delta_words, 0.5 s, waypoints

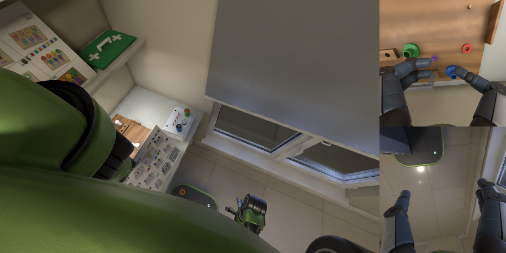R 251 921 -47, 5 99 10, 42 -11 90, 126, tips 0 -75 146, 12 74 147, -12 74 147. L -619 881 251, 0 100 0, -60 0 -80, 38, tips 0 28 130, 12 -27 131, -12 -27 130. Base. Head 25 62. Camera 991, 0 88 47, 100 0 0

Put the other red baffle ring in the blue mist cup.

R right 1 tipnear 1 cw 1i500500500m500500500 L left 36 down 35 near 69 ccw 1 close 1t500500500i500500500m500500500 B501500500 E500500
